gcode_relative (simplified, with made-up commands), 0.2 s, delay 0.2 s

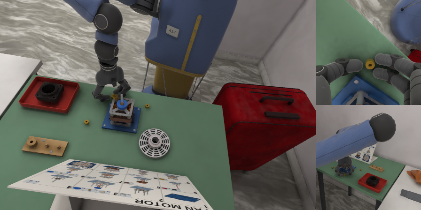R 530 -207 6, -1 1 -100, -74 67 1, 21, tips 0 -22 159, 15 21 160, -15 20 161. Base. Camera 1002 61 688, -60 -7 -80, -29 95 13

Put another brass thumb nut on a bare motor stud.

G91 G1 X0.0 Y0.0 Z0.0 A0.0 B0.0 C0.0 S8.5
M100 (thumb) 0.0 1.9 -0.2
M100 (index) 0.0 -2.4 -0.1
M100 (middle) 0.0 -3.2 -0.1
